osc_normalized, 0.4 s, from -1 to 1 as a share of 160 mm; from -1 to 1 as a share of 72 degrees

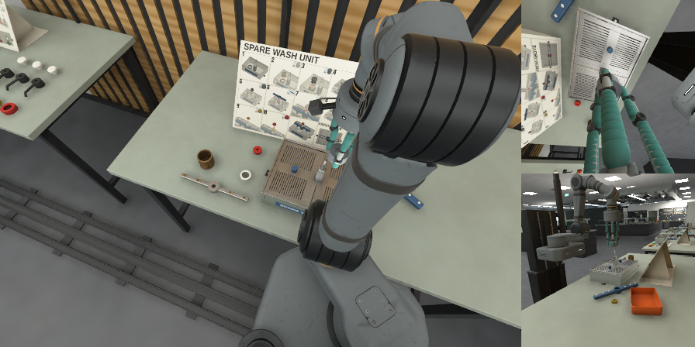R 410 133 1046, 0 -1 -100, -50 -87 1, 46. Base. Camera 1 192 1579, 46 17 -87, 35 -94 0

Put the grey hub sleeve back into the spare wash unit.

[0.002, 0.108, -0.300, 0.000, 0.000, 0.000, 0.43, 0.000, 0.000, 0.000]
